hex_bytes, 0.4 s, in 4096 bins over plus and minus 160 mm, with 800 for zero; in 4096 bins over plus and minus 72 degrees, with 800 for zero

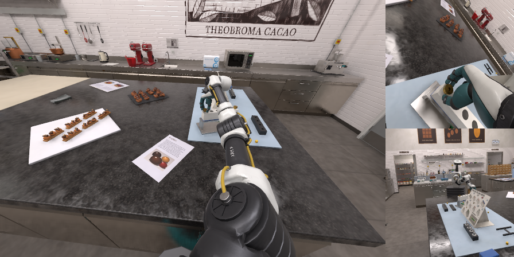R 95 394 773, -1 100 0, -55 0 83, 28, tips 15 25 124, 24 68 126, 6 68 126, -10 40 63, -21 39 58. Base. Head -58 34. Camera 563, 2 58 81, 100 -3 0

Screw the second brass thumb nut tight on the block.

8078078077FC8067FEECC8008657DD7F97EF7EF7FF7E27F08007FF7E37FD7FF7E4800800800800800
